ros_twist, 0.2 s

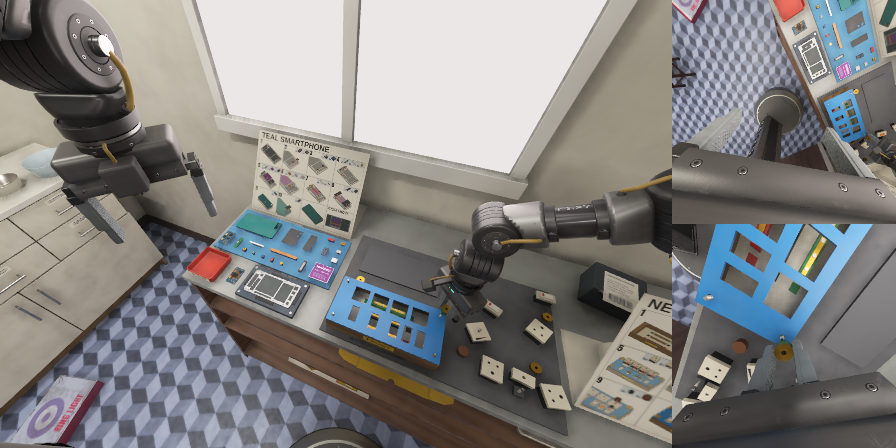R 461 -258 892, 0 0 -100, 91 41 0, 24. L 381 259 1267, 0 0 -100, 48 -88 0, 110. Base. Camera 131 5 1535, 69 4 -73, 6 -100 0

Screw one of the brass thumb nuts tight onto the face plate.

right_twist: {linear: {x: -0.005, y: 0.010, z: -0.002}, angular: {x: 0.00, y: 0.00, z: 0.00}}
right_gripper: {position: 0.015}
left_twist: {linear: {x: 0.000, y: 0.000, z: 0.000}, angular: {x: 0.00, y: 0.00, z: 0.00}}
left_gripper: {position: 0.110}
cmd_vel: {linear: {x: 0.000, y: 0.000}, angular: {z: 0.00}}
